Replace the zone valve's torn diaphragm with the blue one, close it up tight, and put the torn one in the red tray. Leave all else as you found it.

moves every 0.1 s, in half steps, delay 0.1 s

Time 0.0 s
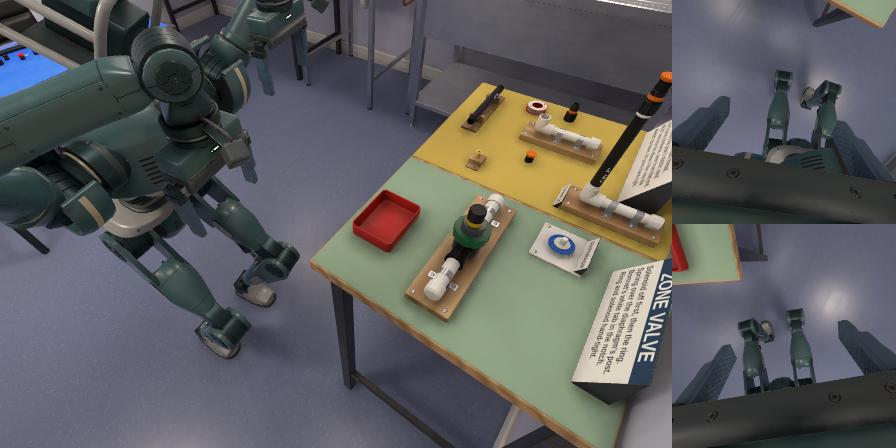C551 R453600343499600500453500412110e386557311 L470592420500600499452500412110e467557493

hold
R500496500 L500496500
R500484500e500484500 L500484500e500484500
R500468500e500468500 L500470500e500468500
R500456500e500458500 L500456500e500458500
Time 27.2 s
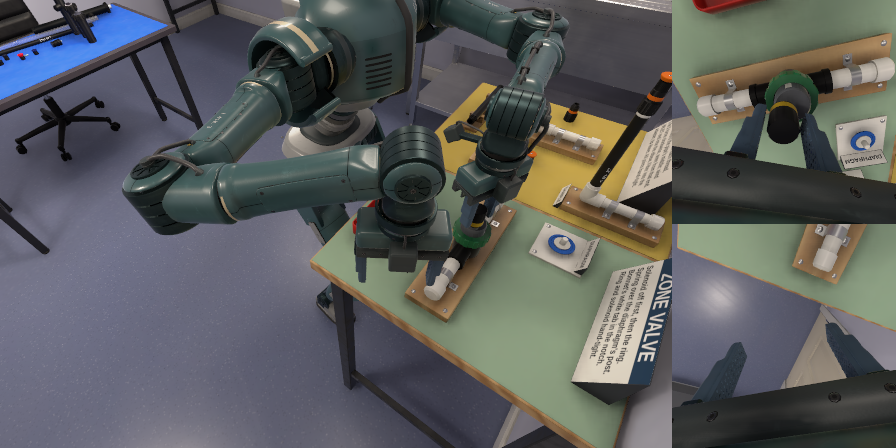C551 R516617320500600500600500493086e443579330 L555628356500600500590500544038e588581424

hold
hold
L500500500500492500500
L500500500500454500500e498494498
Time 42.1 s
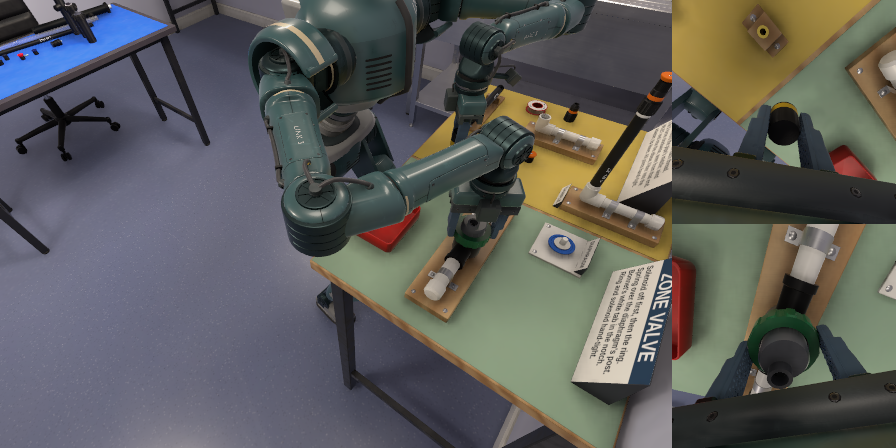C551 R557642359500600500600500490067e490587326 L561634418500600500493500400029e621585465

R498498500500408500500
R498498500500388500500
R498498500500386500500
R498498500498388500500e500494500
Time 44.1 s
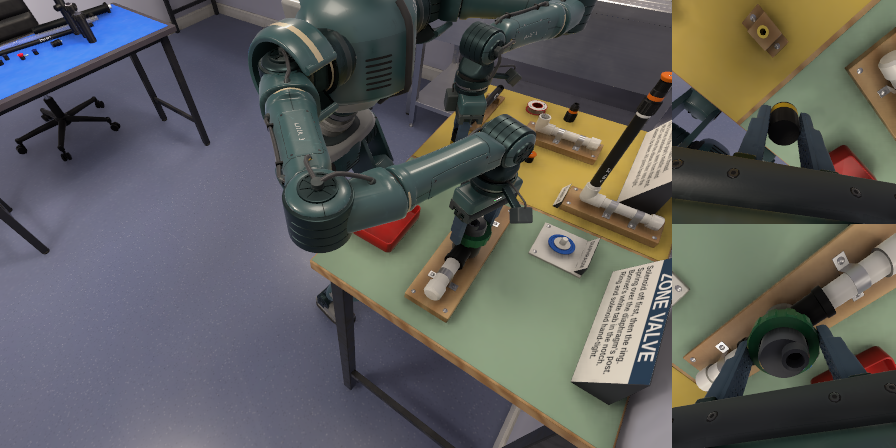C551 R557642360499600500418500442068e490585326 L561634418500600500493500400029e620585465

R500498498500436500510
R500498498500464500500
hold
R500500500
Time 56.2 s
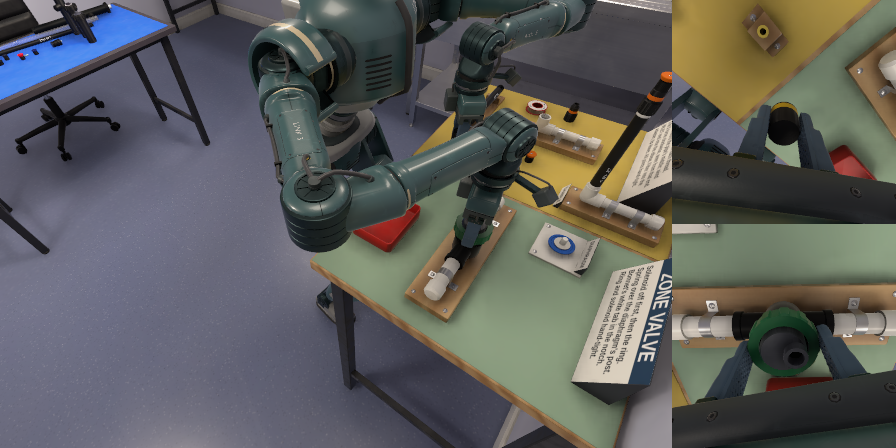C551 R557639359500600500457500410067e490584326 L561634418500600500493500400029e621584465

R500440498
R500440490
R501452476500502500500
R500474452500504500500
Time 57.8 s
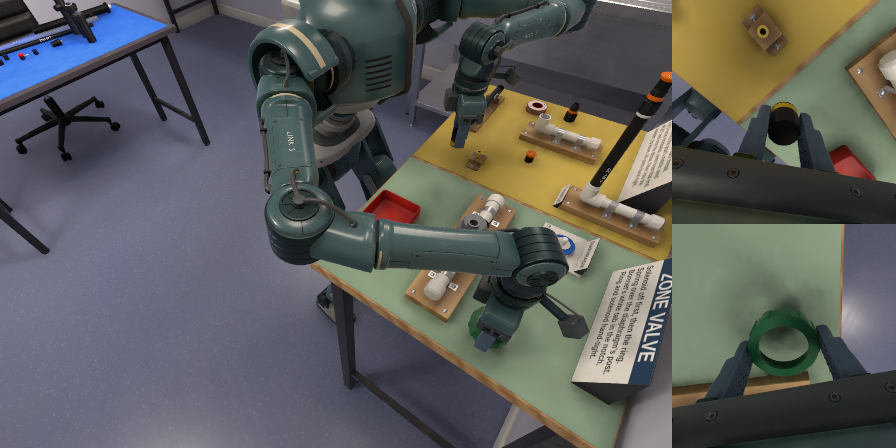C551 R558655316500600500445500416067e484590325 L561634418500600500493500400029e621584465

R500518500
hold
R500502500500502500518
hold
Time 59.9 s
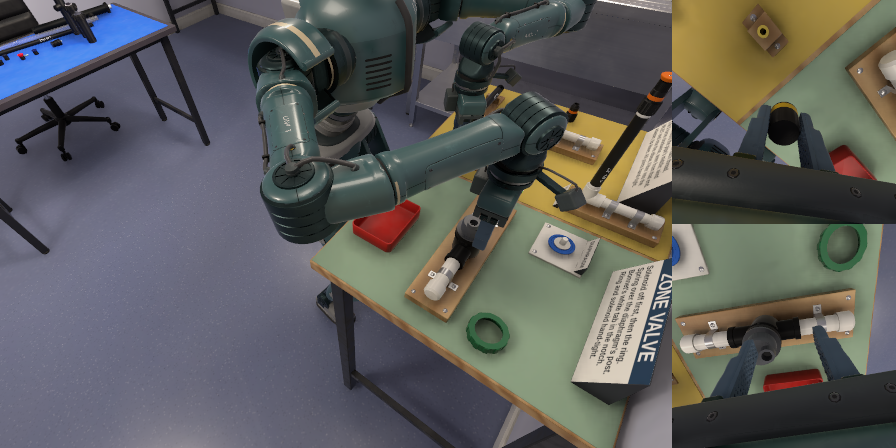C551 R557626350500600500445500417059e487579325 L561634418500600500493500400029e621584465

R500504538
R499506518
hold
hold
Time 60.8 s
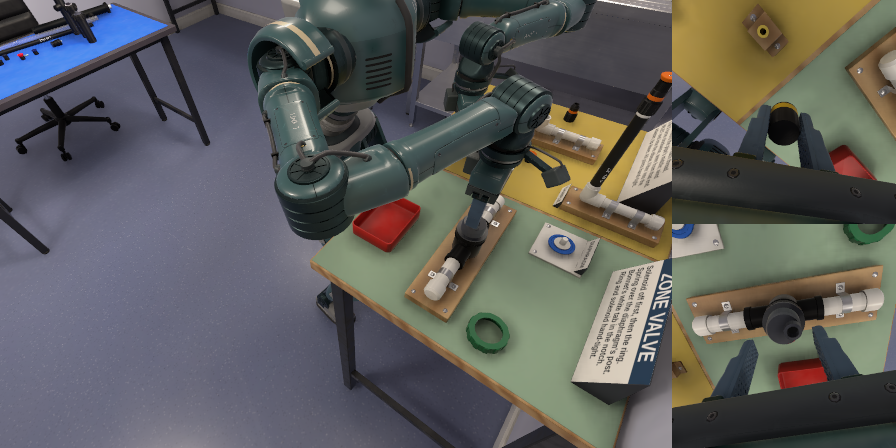C551 R557627359500600500444500417059e490578326 L561634418500600500493500400029e621583465

R500542498
R500532500
R500524500
R500516500
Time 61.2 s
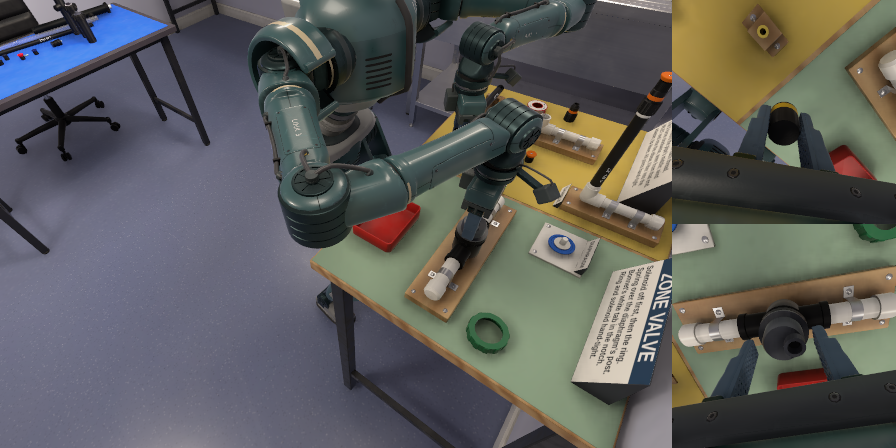C551 R557636359500600501445500417059e490582326 L561634418500600500493500400029e621583465

R500508500
hold
hold
R500500500498500500460
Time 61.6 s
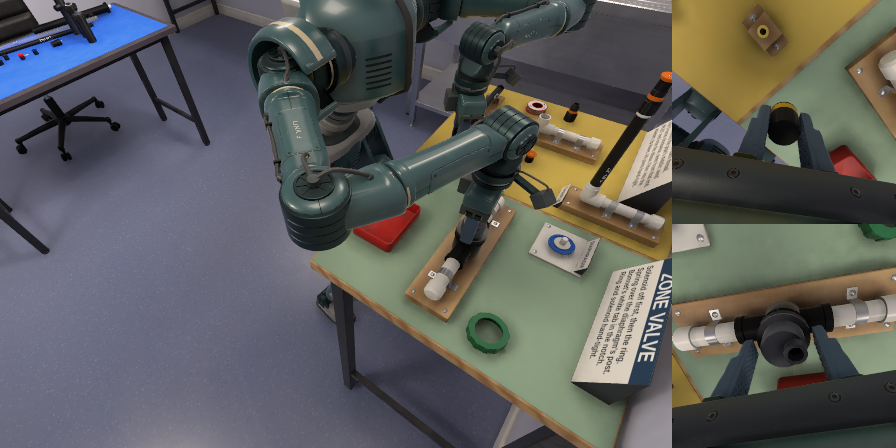C551 R557638359500600500445500417059e490584326 L561634418500600500493500400029e621583465

R500500500498500500460
R500500500500500500460
R500500500500500500460
R500500500500500500490
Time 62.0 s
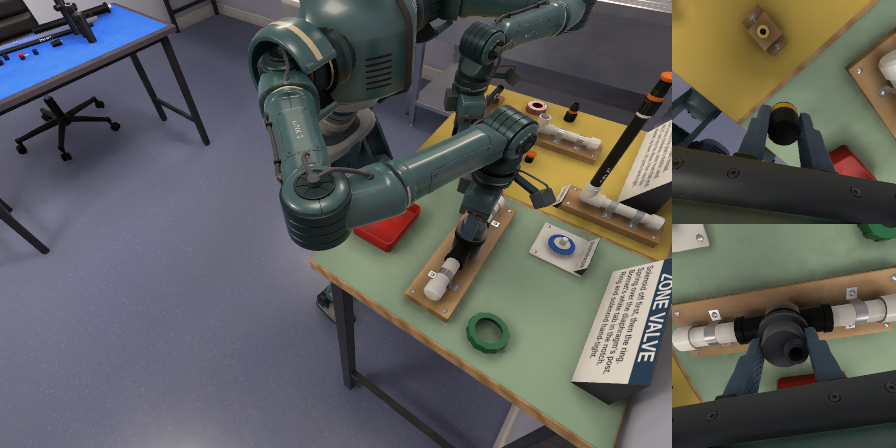C551 R557638359500600500445500417043e490583326 L561634418500600500493500400029e621583465

R500500500500500500490
R500498500500500500490
hold
hold
R500500500
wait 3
R500488500
R500476500
R500458498
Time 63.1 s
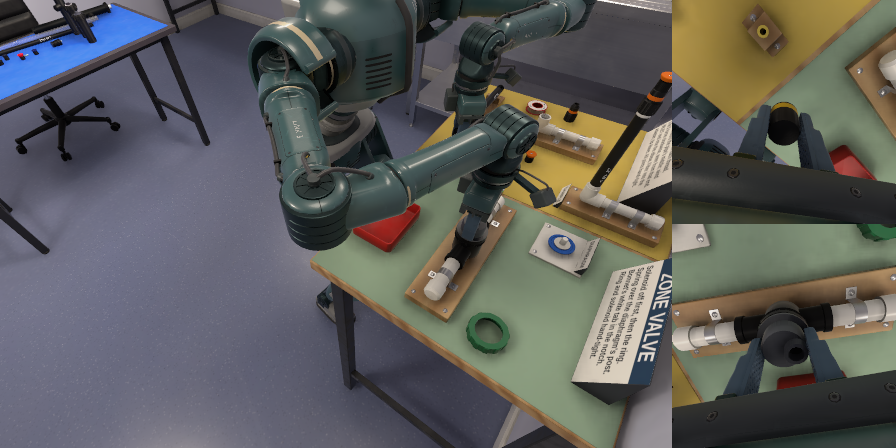C551 R557637359500600500445500417043e490583326 L561634418500600500493500400029e621583465

R502448494
R515454479
R526472461
R537500442
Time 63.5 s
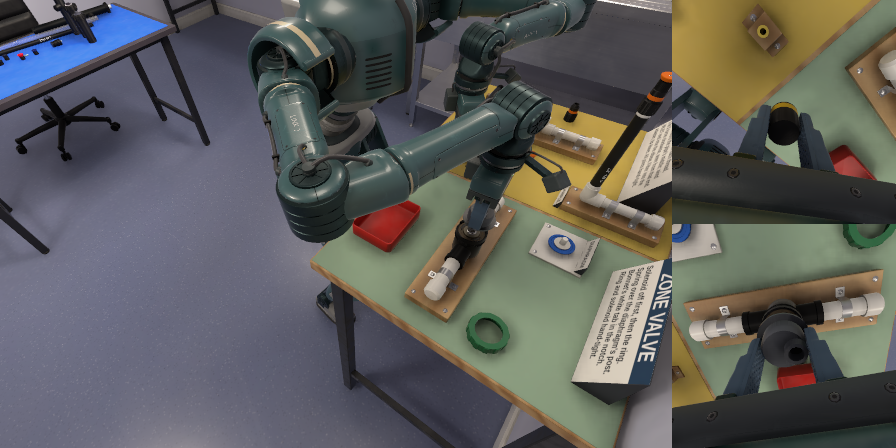C551 R558628357500600500444500417043e490579326 L561634418500600500493500400029e621583465

R544526430
R541556432e520516505
R537576442
R526586457
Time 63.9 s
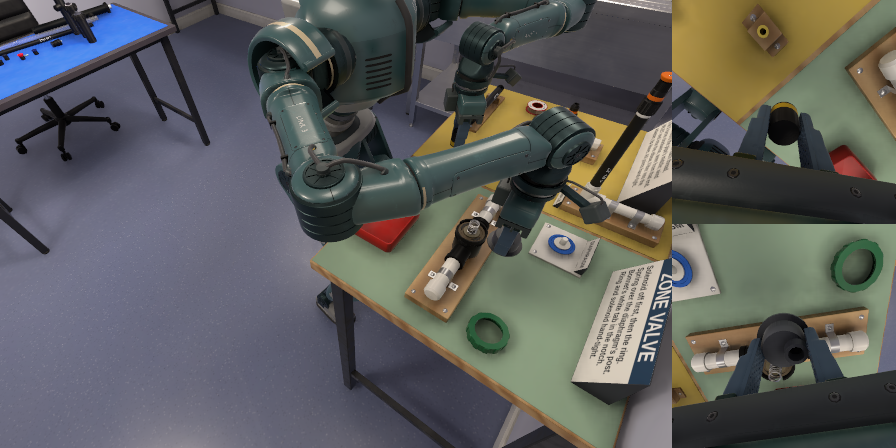C551 R567633344500600500444500417043e494581327 L561634418500600500493500400029e621584465

R517590473
R509580486
R502562494
R500540498
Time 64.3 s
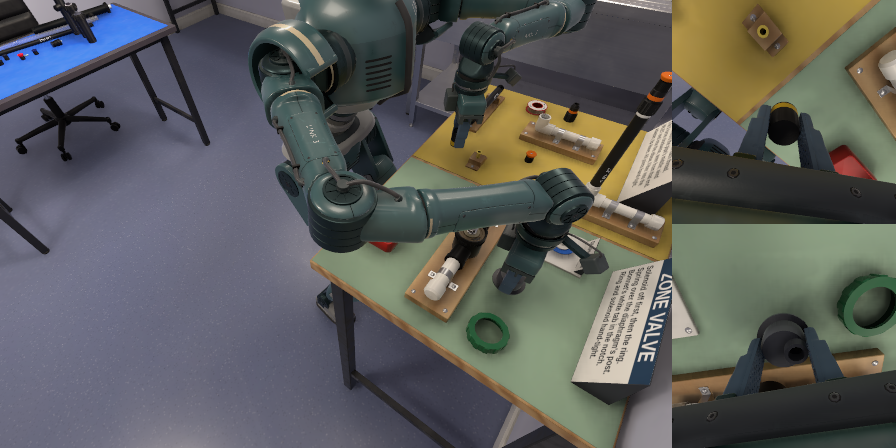C551 R571651337500600500444500417043e497589328 L561634418500600500493500400029e621584465

R500522500
hold
R500502500500500500517
hold
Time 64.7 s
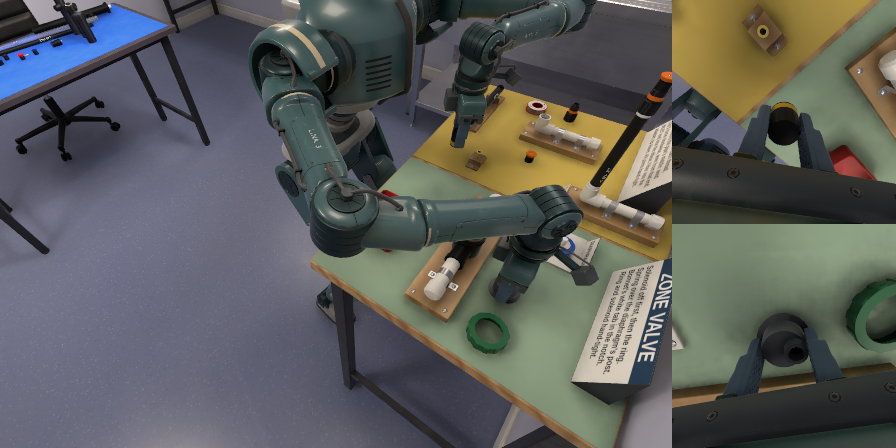C551 R571656337500600500444500417043e497591328 L561634418500600500493500400029e621584465

hold
hold
hold
hold
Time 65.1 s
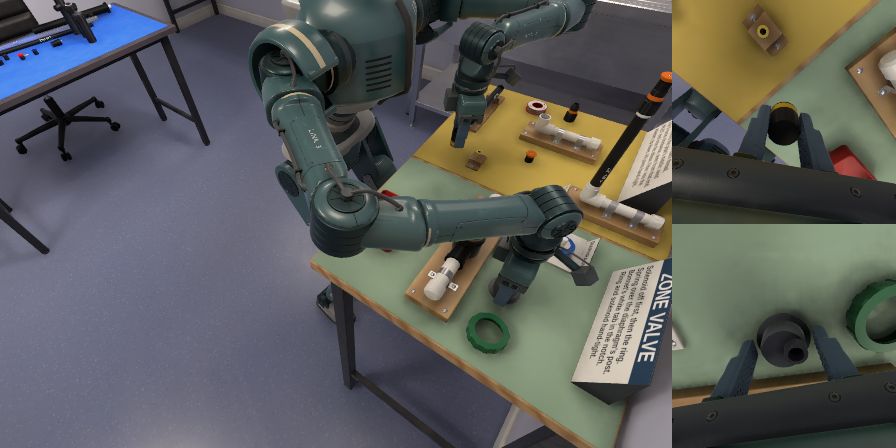C551 R571657337500600500445500417060e497591328 L561634418500600500493500400029e621584465

R500490500
R498476502
R496456508
R491440518
R480432533
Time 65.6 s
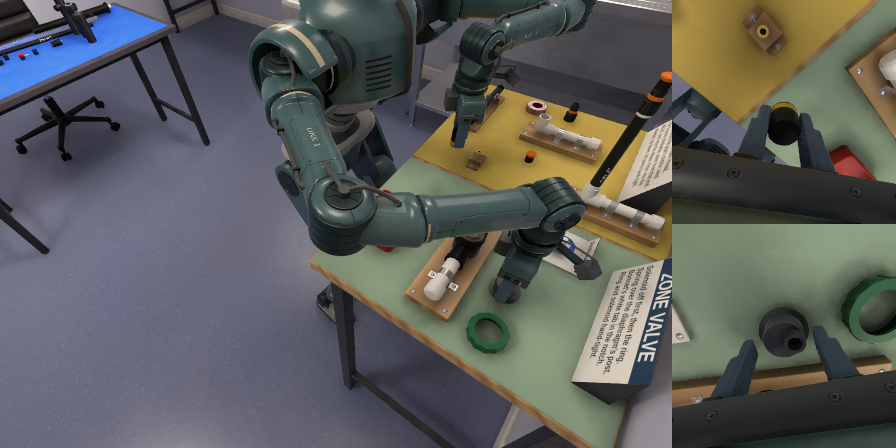C551 R571651338500600500444500417060e497589328 L561634418500600500493500400029e621584465

R470428547500500500474
R463432556
R461442562
R463454560
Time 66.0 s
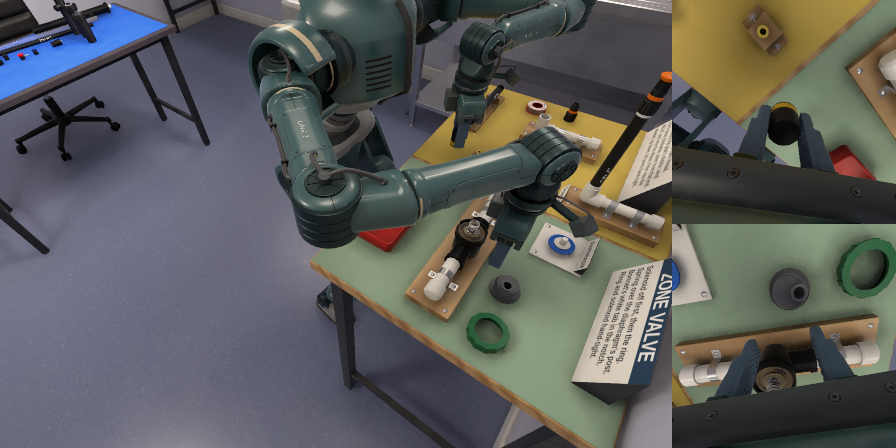C551 R565636347501600499445500417050e492583326 L561634418500600500493500400029e621584465

R467466552
R476484539
R485496523
R493500512
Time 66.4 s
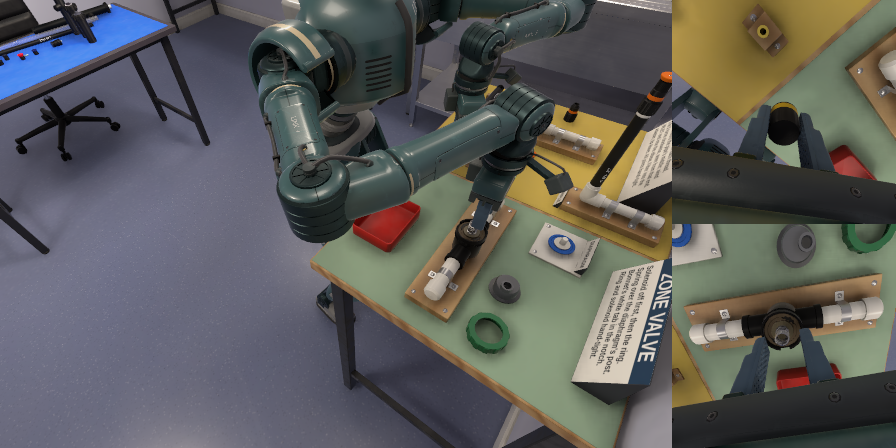C551 R558629358501600499445500417034e490580326 L561634418500600500493500400029e621584465

hold
hold
hold
R500512500
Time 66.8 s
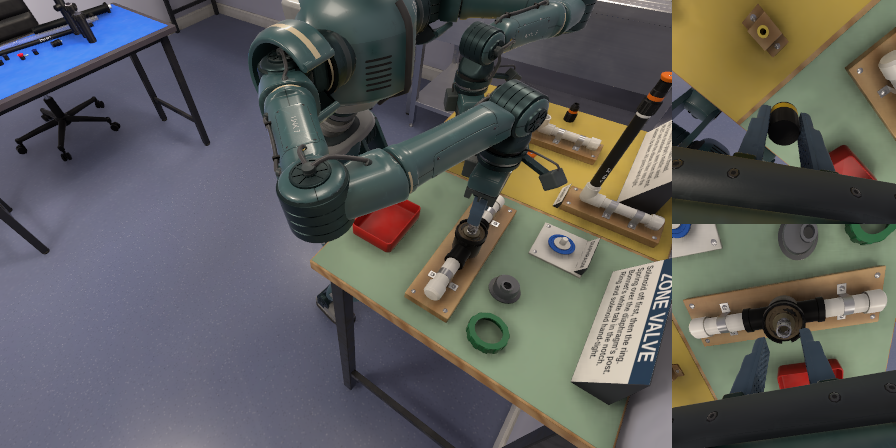C551 R557629359500600500445500417034e490580326 L561634418500600500493500400029e621584465

R500524500
R500534500e500506500
R500538500e496510498
R500530500
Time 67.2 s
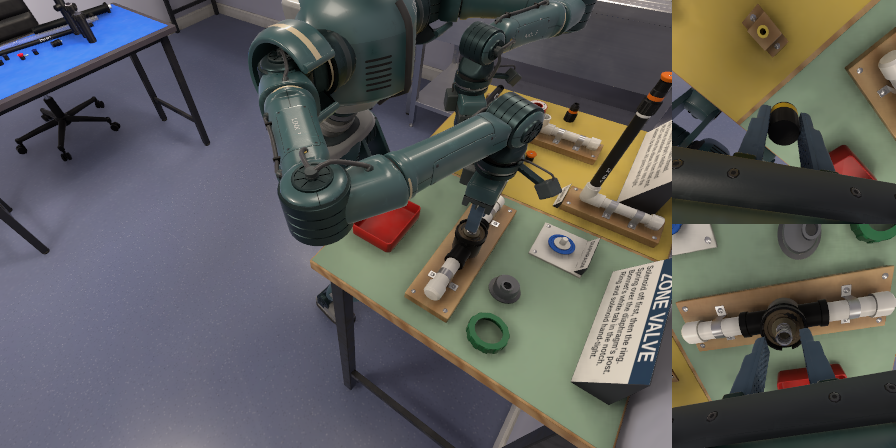C551 R557634359500600500445500417034e490581326 L561634418500600500493500400029e621584465

R500522500
hold
R500504500
R500500500500500500477
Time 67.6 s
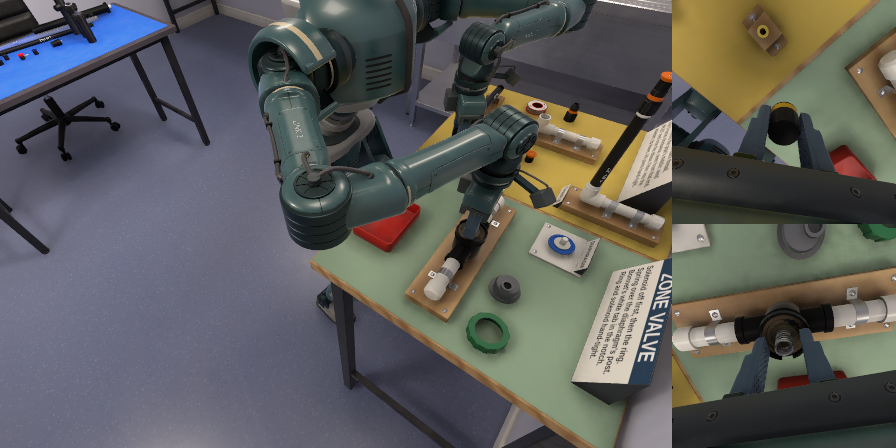C551 R557638360500600500445500417034e490583326 L561634418500600500493500400029e621584465

hold
hold
hold
hold
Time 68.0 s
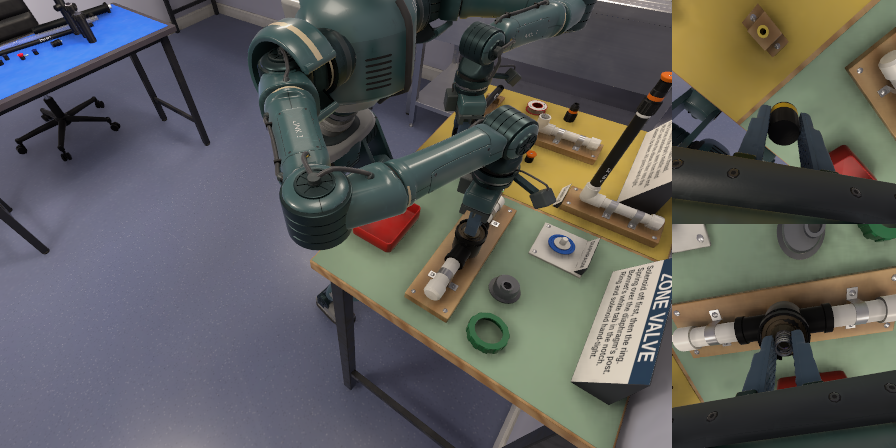C551 R557638360500600500445500417018e490583326 L561634418500600500493500400029e621584465

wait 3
R500488500
R500476500
R506468498
R514468495
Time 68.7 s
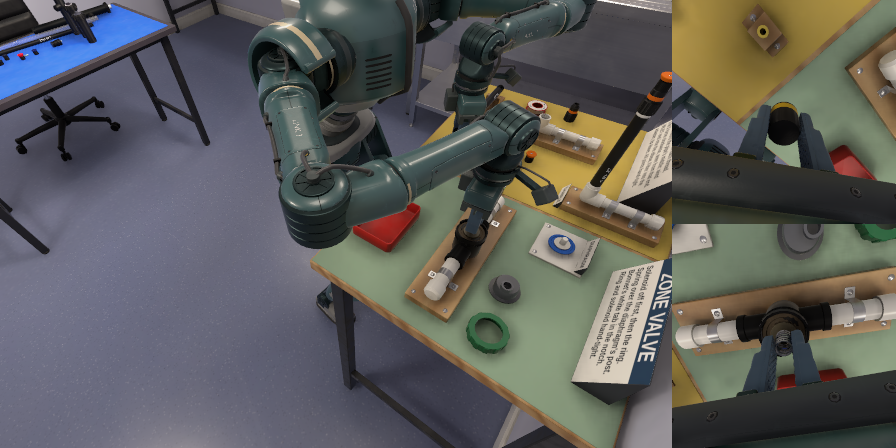C551 R557636360500600500445500417017e490582326 L561634418500600500493500400029e621583465

R539482488
R561504481
R575532476
R577556476
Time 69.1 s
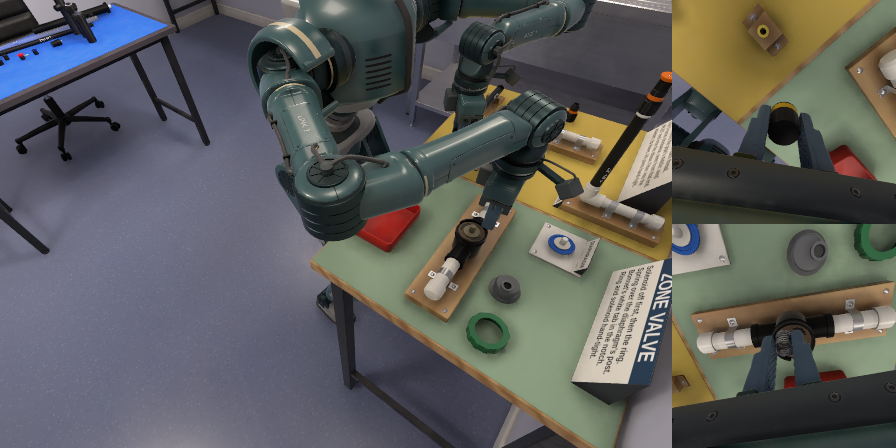C551 R565632357500600500445500417017e496581327 L561634418500600500493500400029e621583465

R565576479
R549586484
R527578489
R510564495
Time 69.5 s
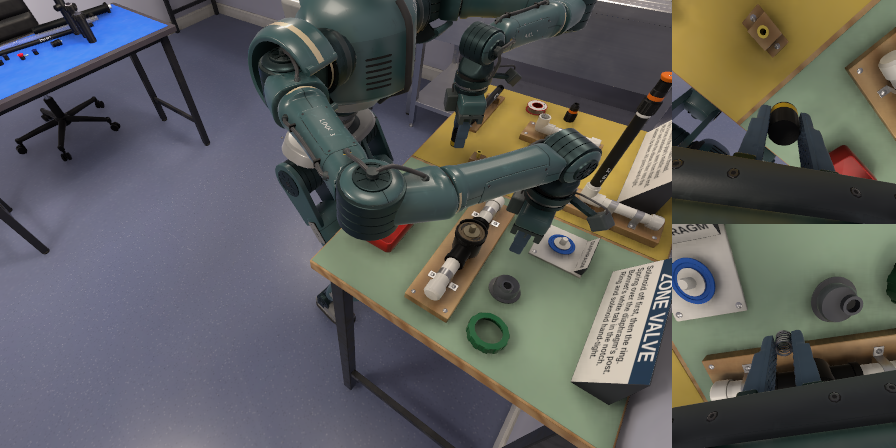C551 R579647353500600500445500417017e507588332 L561634418500600500493500400029e621583465

R504542498
R500524500
R500510500
R500502500500500500516
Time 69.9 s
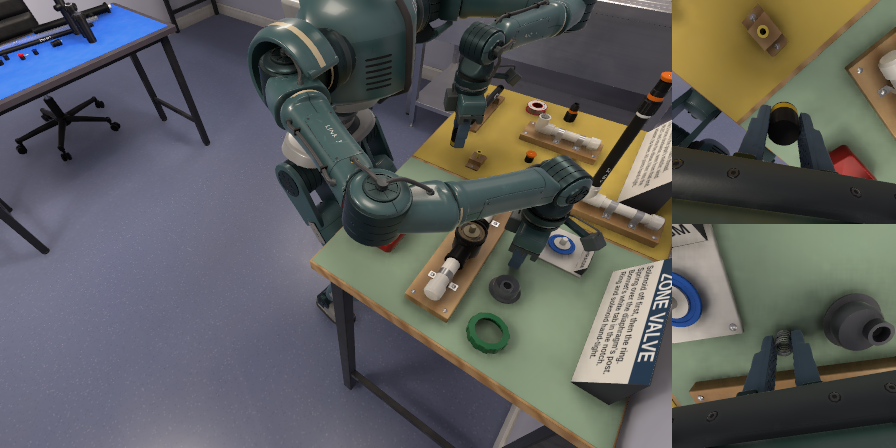C551 R581657352500600500445500417017e508592333 L561634418500600500493500400029e621583465

hold
R500500500
hold
hold
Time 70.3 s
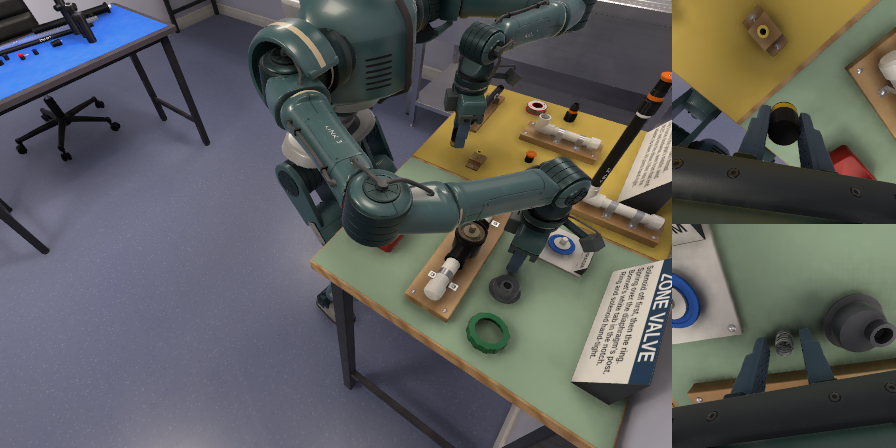C551 R581657352500600500445500417033e508593333 L561634418500600500493500400029e621584465

hold
R500490500
R500478500
R496458502
R488442505
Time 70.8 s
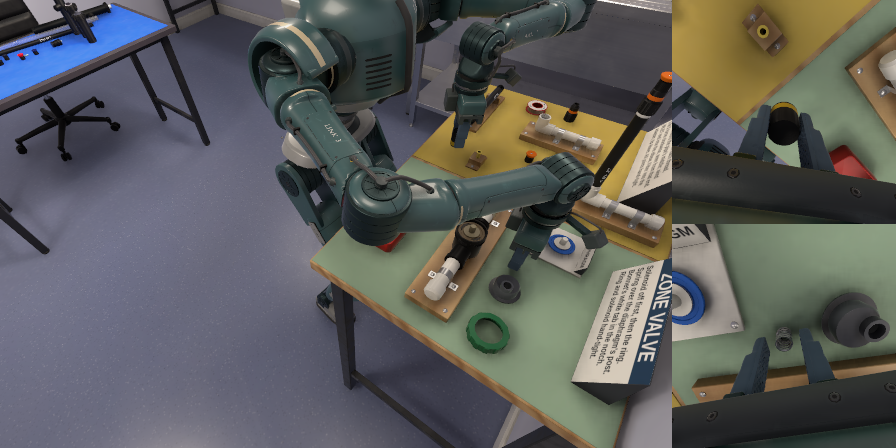C551 R581654352500600500445500417033e508592333 L561634418500600500493500400029e621584465

R474430509
R457426514500500500495
R441434519e455462480 Le500500498
R431446523
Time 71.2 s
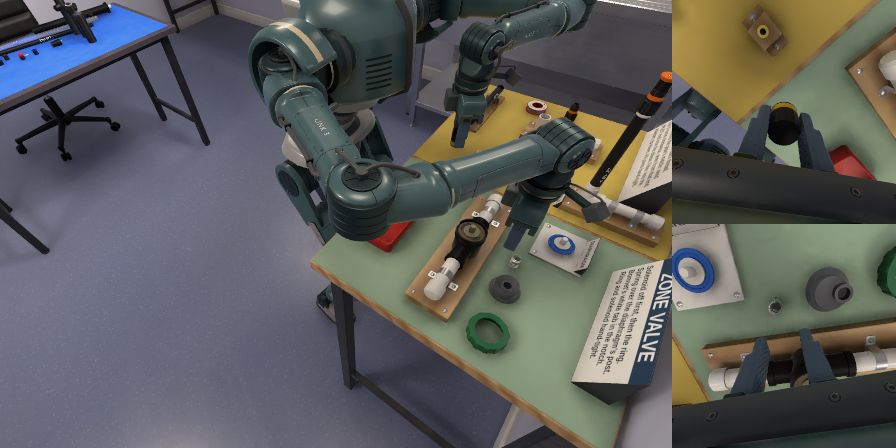C551 R574639354501600500445500417029e503585330 L561634418500600500493500400029e621584465

R431464521
R439476519
R455488514
R474494509
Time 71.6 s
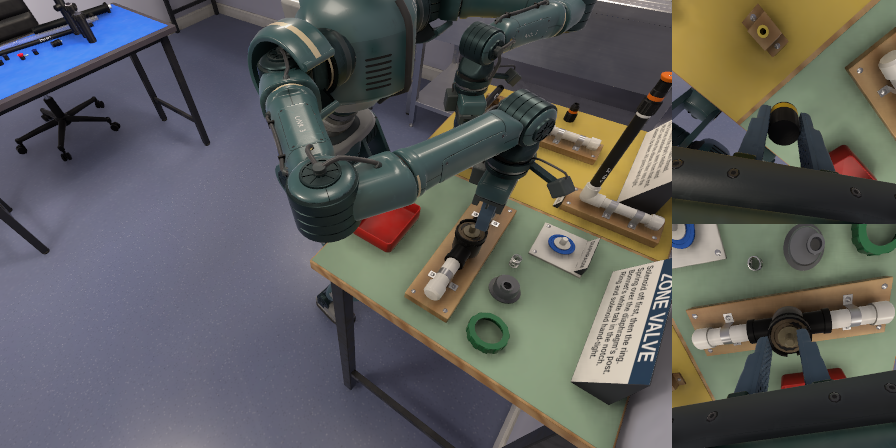C551 R560631359501600499445500417028e492580326 L561634418500600500493500400029e621584465

R488498503
hold
hold
hold
R500510500
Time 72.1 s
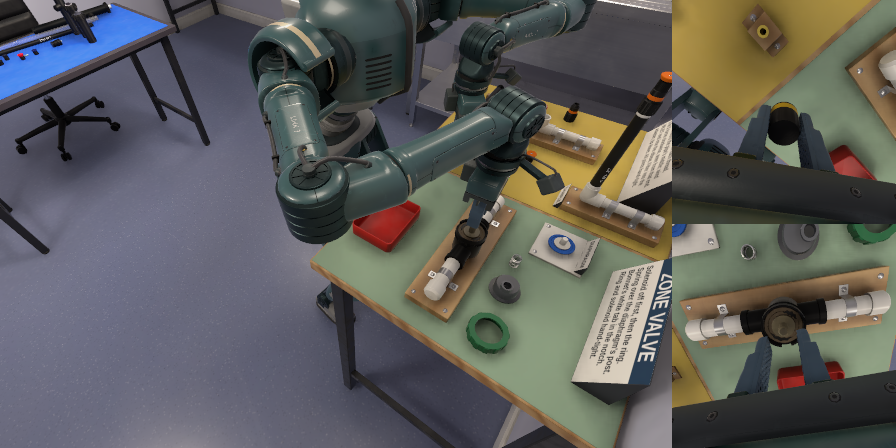C551 R557631359500600500445500417028e490580326 L561634418500600500493500400029e621584465

R500522500
R500532500
R500536500
R500530500
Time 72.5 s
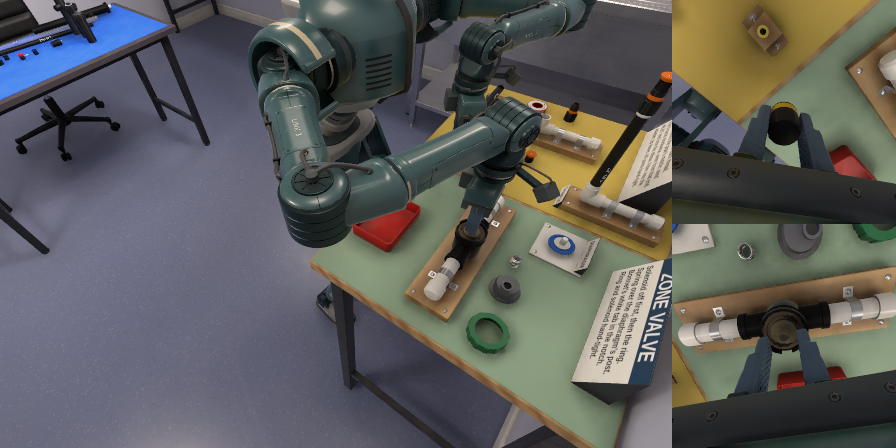C551 R557636359500600500445500417028e490582326 L561634418500600500493500400029e621584465

R500522500
hold
hold
R500502500500500500472
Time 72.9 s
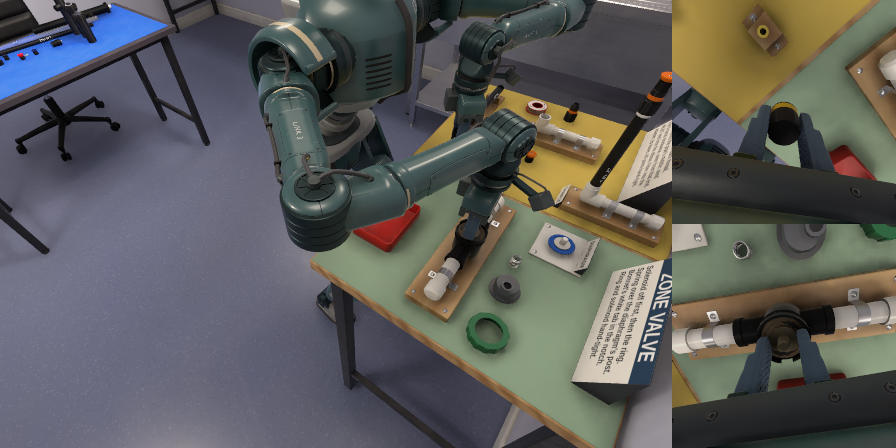C551 R557640359500600500445500417028e490584326 L561634418500600500493500400029e621584465

hold
hold
hold
hold
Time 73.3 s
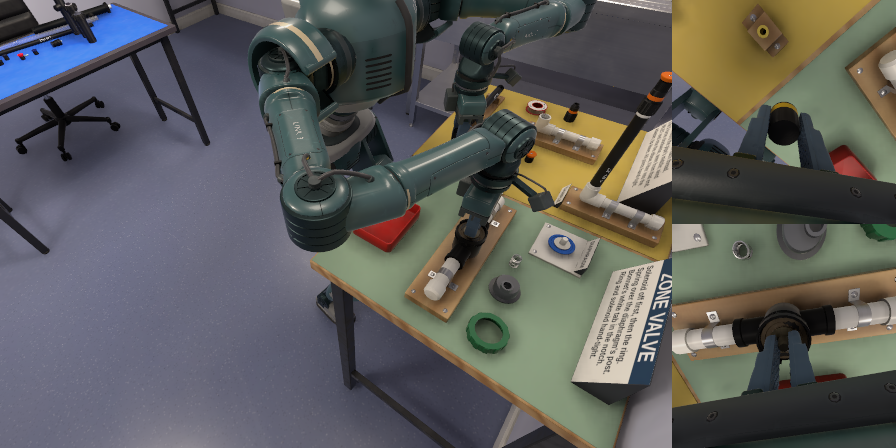C551 R557640359500600500445500417011e490584326 L561634418500600500493500400029e621584465

hold
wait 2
R500488500
R500476500
R496466504
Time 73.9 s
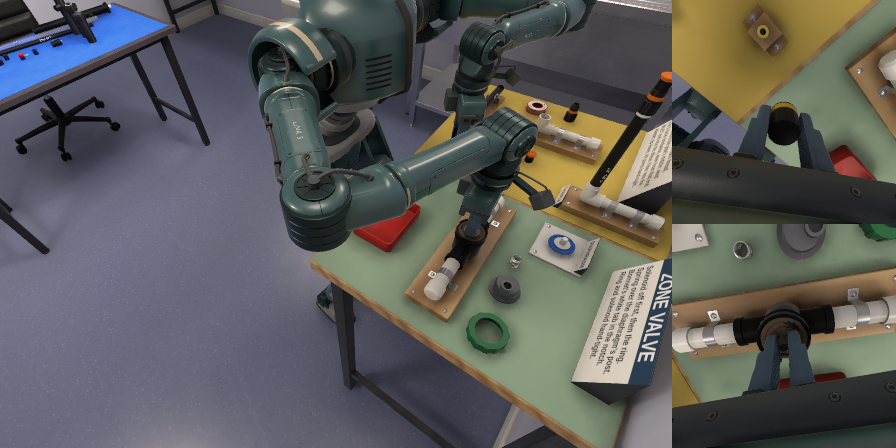C551 R557638359500600500445500417010e490584326 L561634418500600500493500400029e621584465

R488462509502500502500
R469472524
R448486539502500502500
R431500551502500504500
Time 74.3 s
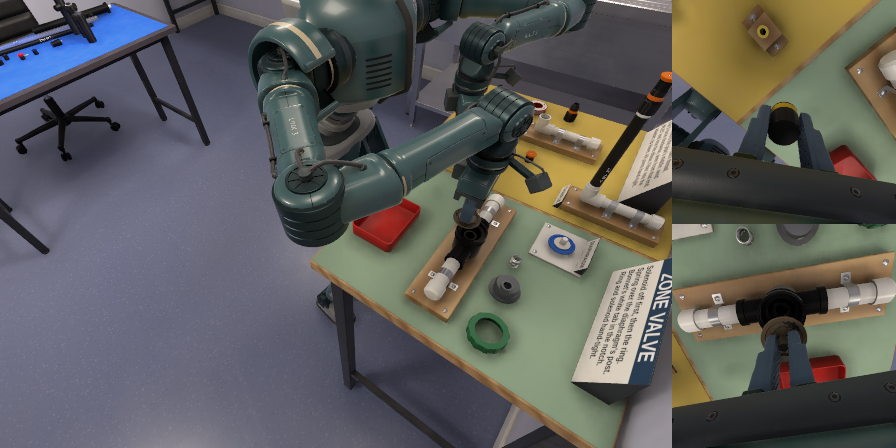C551 R552632363499600500445500417010e488581325 L561634418500600500493500400029e621584465

R423512556504500506500e472500497
R423526558e472502497
R425532556504500504500
R433534551504500504500
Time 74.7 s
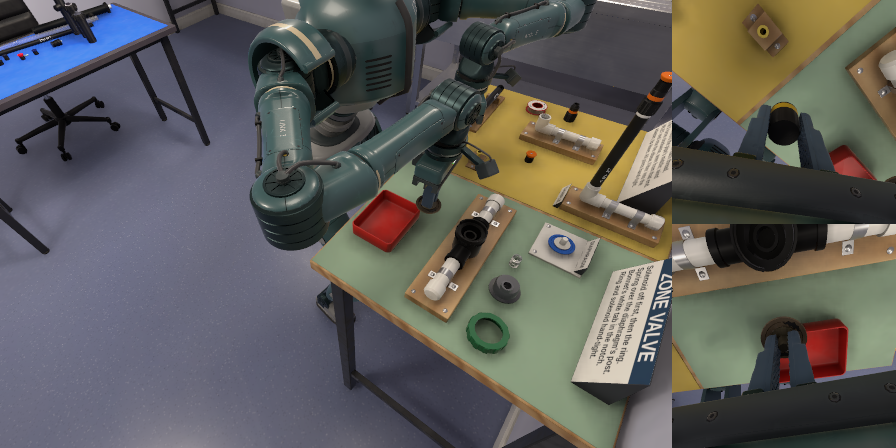C551 R536635375497600502445500417010e482581325 L561634418500600500493500400029e621584465

R446536541504500504500
R465530526
R481522513
R494512506
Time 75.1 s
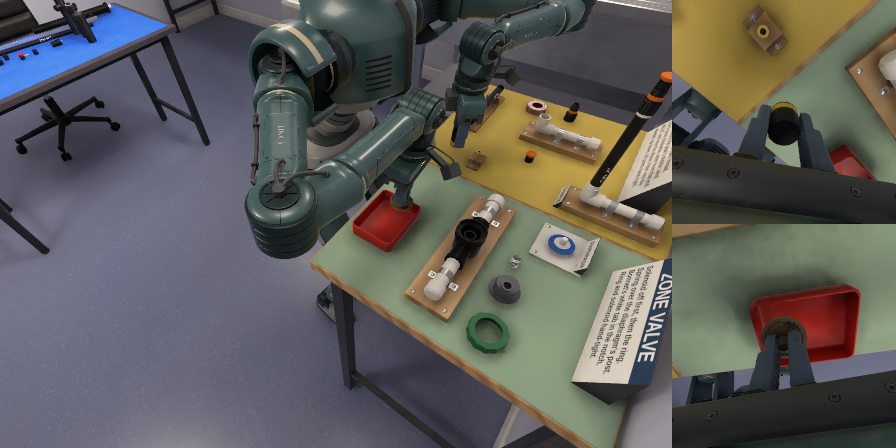C551 R526642383495600504445500417010e479585324 L561634418500600500493500400029e621584465

hold
hold
hold
R500508500
R500518500
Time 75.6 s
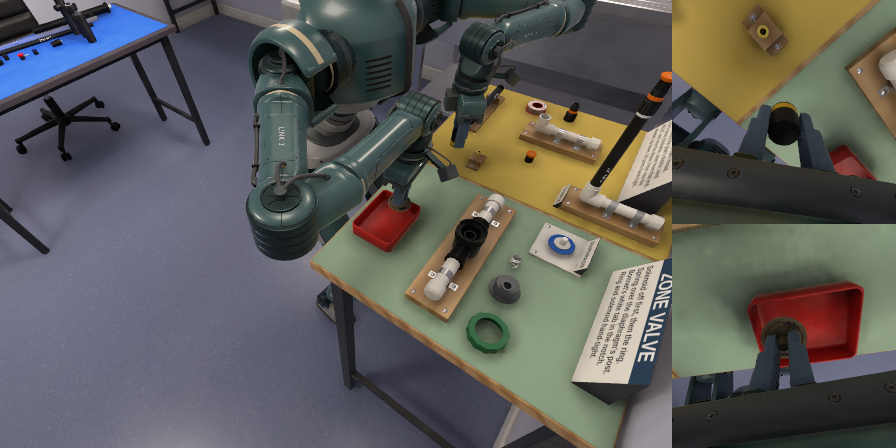C551 R525643383495600504445500417010e479586324 L561634418500600500493500400029e621584465

R500532498
R500540498
R500538500
R500530502
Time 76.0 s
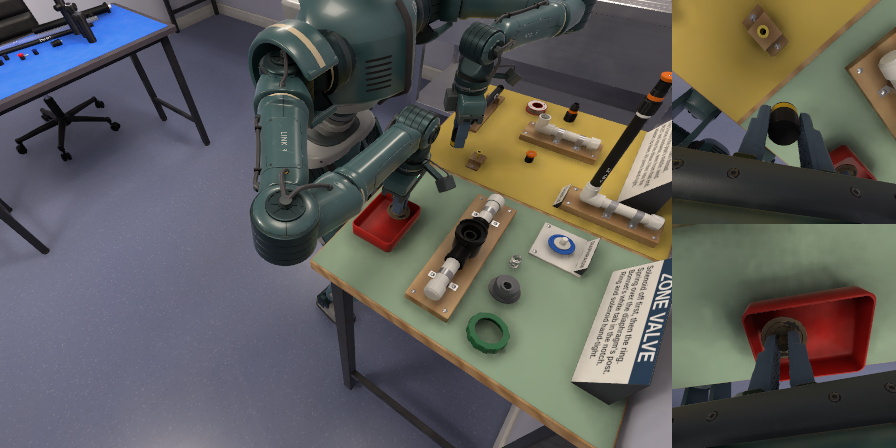C551 R525650383494600504445500417010e479590324 L561634418500600500493500400029e621584465

R500520500
R500512500
hold
R500502500500500500517
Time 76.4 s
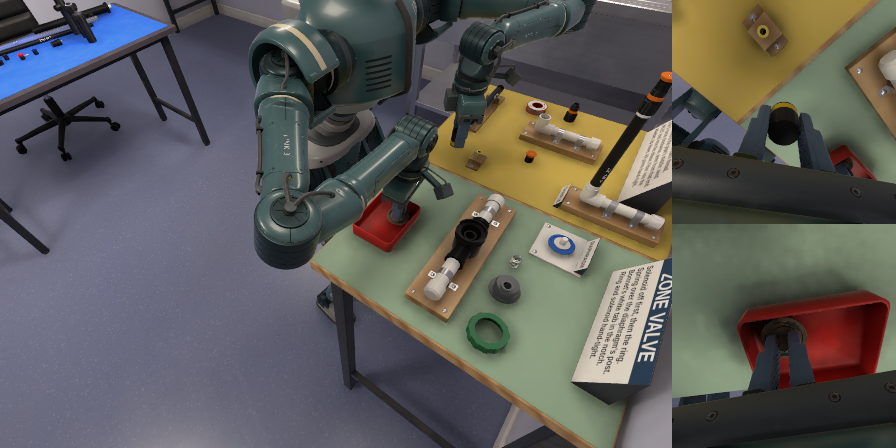C551 R526654383495600504445500417010e479592325 L561634418500600500493500400029e621584465

hold
hold
hold
hold
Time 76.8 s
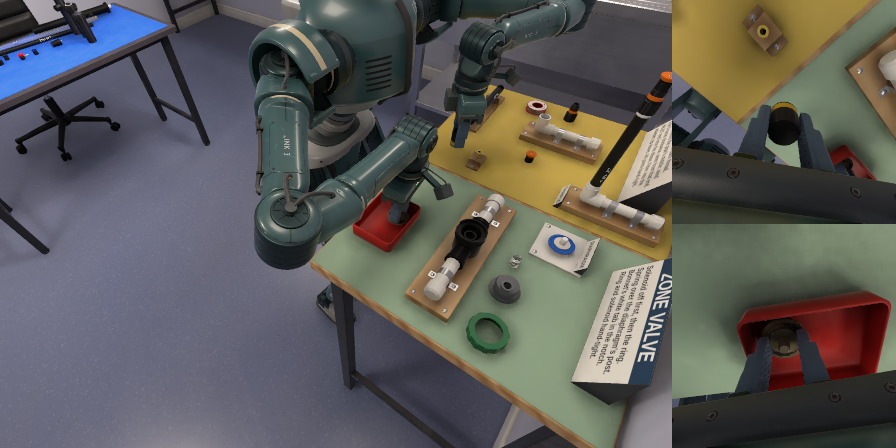C551 R526654383495600504445500417027e479593325 L561634418500600500493500400029e621584465

hold
R500488500
R502472498
R520454495
R541442490
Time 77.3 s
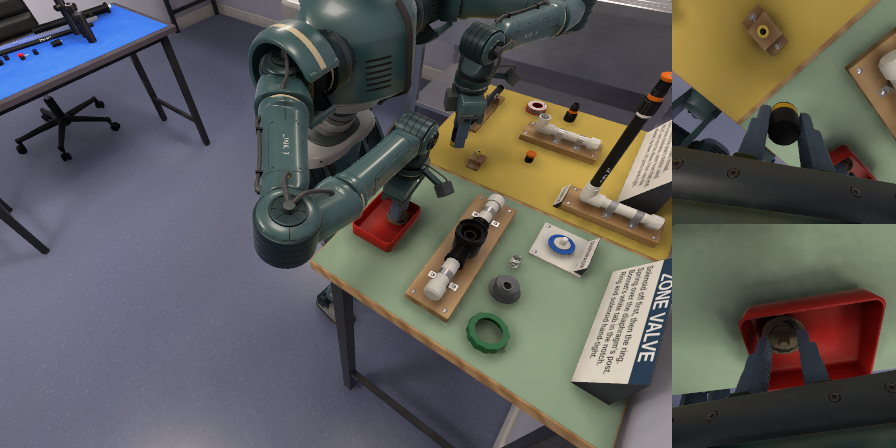C551 R526652383494600504445500417027e479591325 L561634418500600500493500400029e621584465

R567444483498500498500e542464502
R585452476
R595462473498500498500
R599472473
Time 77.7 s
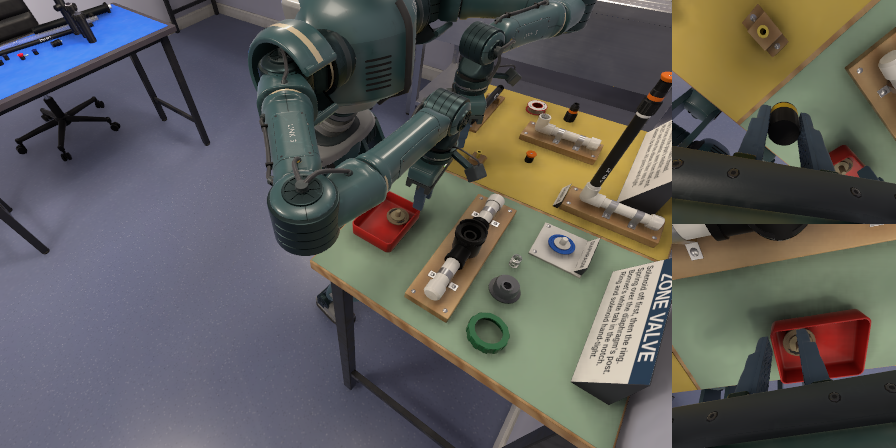C551 R539640379495600503445500417027e487584325 L561634418500600500493500400029e621584465

R601482473498500498500
R602488471
R604492471498500496500
R604496471
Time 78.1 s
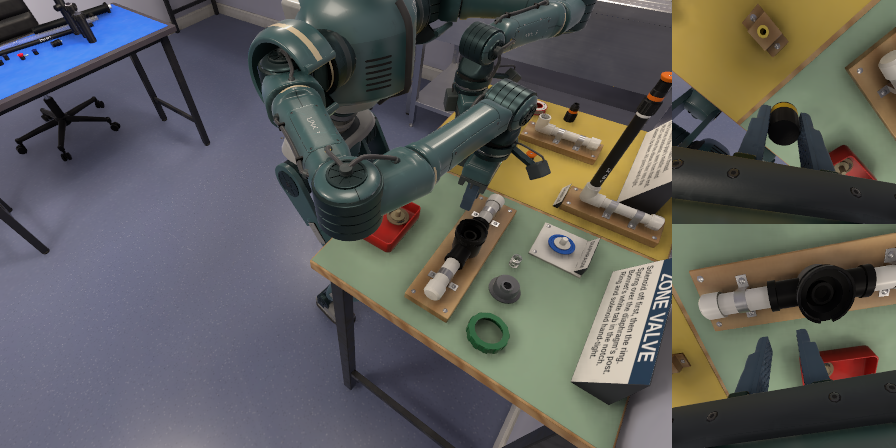C551 R561635373496600503445500417027e501583329 L561634418500600500493500400029e620584465

R604502471
R604508469496500496500
R604514469
R600522471
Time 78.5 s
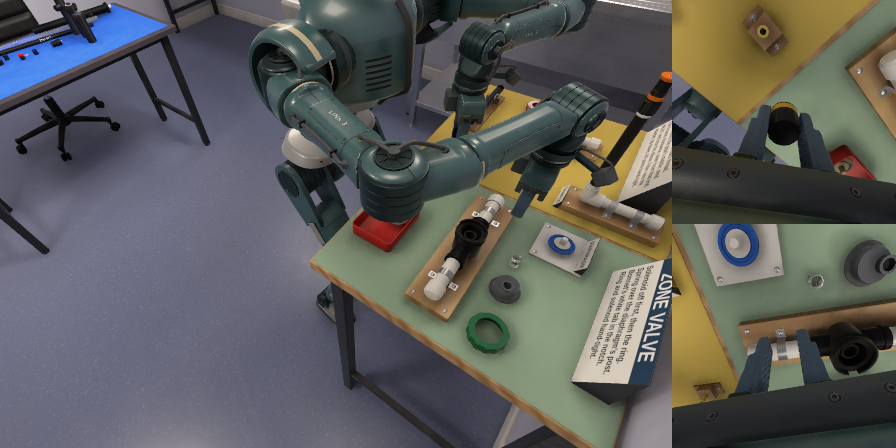C551 R583635367498600502445500417027e516583337 L561634418500600500493500400029e620584465

R589532474498500498500
R573538478496500496500
R545536486
R520530493
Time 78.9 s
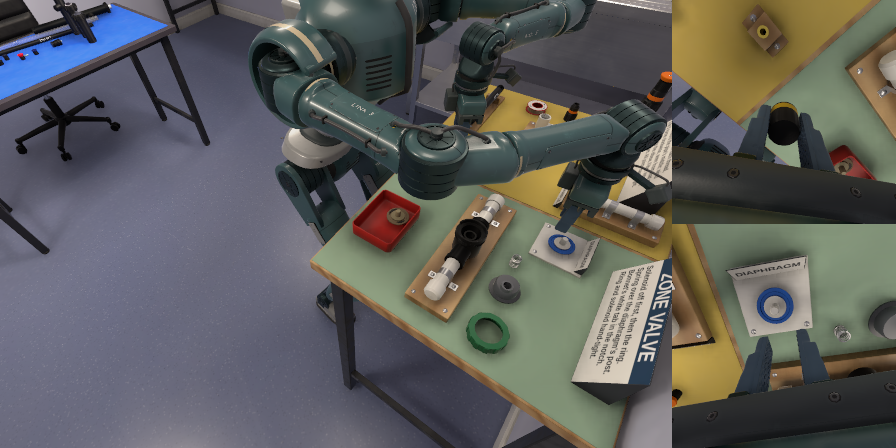C551 R603641362499600501445500417027e529585348 L561634418500600500493500400029e621584465

R506518496
R502506498
hold
hold
